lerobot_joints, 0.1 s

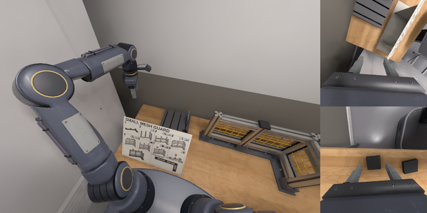R joints 66 37 -14 106 11 18 88, 154 -565 47, 0 0 -100, -11 99 0, 70. L joints 21 20 25 81 -29 83 -64, 475 311 401, 0 0 -100, -95 -32 0, 60. Torso joints 578. Base. Camera 46 24 839, 63 20 -75, 31 -95 0
{"right_j1.pos": 65.7, "right_j2.pos": 37.3, "right_j3.pos": -13.7, "right_j4.pos": 106.4, "right_j5.pos": 11.1, "right_j6.pos": 17.9, "right_j7.pos": 88.2, "right_grip.pos": 64, "left_j1.pos": 21.2, "left_j2.pos": 19.6, "left_j3.pos": 25.5, "left_j4.pos": 81.4, "left_j5.pos": -28.7, "left_j6.pos": 82.8, "left_j7.pos": -64.1, "left_grip.pos": 54, "t1.pos": 577.7, "forward.pos": 0.0, "left.pos": 0.0, "turn_left.pos": 0.0}

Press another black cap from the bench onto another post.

{"right_j1.pos": 67.4, "right_j2.pos": 41.5, "right_j3.pos": -12.1, "right_j4.pos": 104.9, "right_j5.pos": 12.1, "right_j6.pos": 14.9, "right_j7.pos": 87.1, "right_grip.pos": 64, "left_j1.pos": 21.3, "left_j2.pos": 19.6, "left_j3.pos": 25.5, "left_j4.pos": 81.4, "left_j5.pos": -28.7, "left_j6.pos": 82.8, "left_j7.pos": -64.1, "left_grip.pos": 54, "t1.pos": 577.8, "forward.pos": 0.0, "left.pos": 0.1, "turn_left.pos": 0.0}
